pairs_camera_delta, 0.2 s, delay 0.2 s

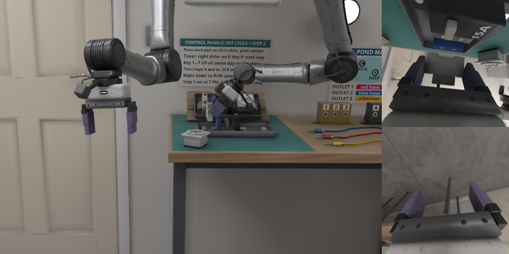R -190 3 978, 5 99 14, -98 3 18, 94. L 83 -63 1511, -65 75 14, 3 22 -98, 79. Base. Camera 377, 2 -97 -24

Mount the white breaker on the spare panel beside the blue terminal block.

R: position x=+0 y=+0 z=+0 | L: position x=-1 y=+26 z=+8 rotation rx=+0.9 ry=-0.3 rz=+0.3 grip=-10 | base forward=+0 left=+0 turn_left=+0.0
